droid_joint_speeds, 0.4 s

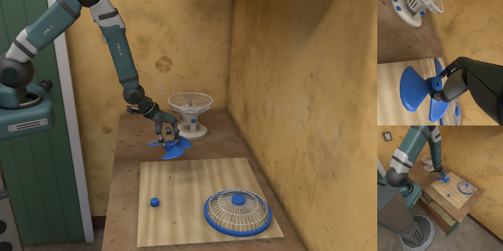R joints 20 41 127 -28 -27, 519 -165 155, 1 -30 -96, 100 3 0, 21, tips 15 22 124, 16 71 125, 6 45 63. Torso joints 778. Base. Camera -33 -1189 777, 47 77 -43, 85 -52 1

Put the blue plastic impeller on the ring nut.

[-0.43, -0.22, -0.33, 0.55, 0.01, 0.93, 0.000, 0.000, 0.000, 0.000, 0.000, 0.000, 0.000, 0.000, 0.000, 0.000, 0.000, 0.000, 0.000]
